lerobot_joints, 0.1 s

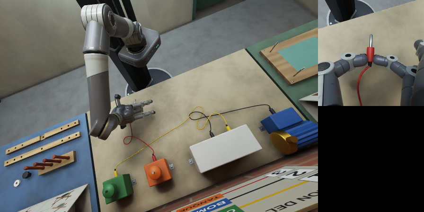R joints 59 38 -4 84 -31 119 -133, 306 -385 52, -17 60 -78, 90 41 13, 8, tips 0 -18 157, 30 97 176, 0 14 160, -30 108 170. Torso joints 613. Base. Camera 687 -518 761, -33 26 -91, 85 50 -16
{"j1.pos": 59.4, "j2.pos": 37.9, "j3.pos": -4.0, "j4.pos": 83.7, "j5.pos": -30.9, "j6.pos": 119.1, "j7.pos": -132.9, "grip.pos": 6, "thumb_x.pos": 0.0, "thumb_y.pos": -18.2, "thumb_z.pos": 157.3, "index_x.pos": 30.3, "index_y.pos": 96.5, "index_z.pos": 175.7, "middle_x.pos": 0.0, "middle_y.pos": 13.6, "middle_z.pos": 159.9, "ring_x.pos": -30.3, "ring_y.pos": 107.7, "ring_z.pos": 170.4, "t1.pos": 613.4, "forward.pos": 0.0, "left.pos": 0.0, "turn_left.pos": 0.0}

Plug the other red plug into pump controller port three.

{"j1.pos": 59.4, "j2.pos": 36.8, "j3.pos": -5.1, "j4.pos": 83.2, "j5.pos": -26.3, "j6.pos": 120.1, "j7.pos": -127.1, "grip.pos": 0, "thumb_x.pos": 0.0, "thumb_y.pos": -10.6, "thumb_z.pos": 153.7, "index_x.pos": 30.3, "index_y.pos": 93.7, "index_z.pos": 176.5, "middle_x.pos": 0.0, "middle_y.pos": 1.2, "middle_z.pos": 153.2, "ring_x.pos": -30.3, "ring_y.pos": 105.9, "ring_z.pos": 171.6, "t1.pos": 613.3, "forward.pos": 0.0, "left.pos": 0.0, "turn_left.pos": 0.0}
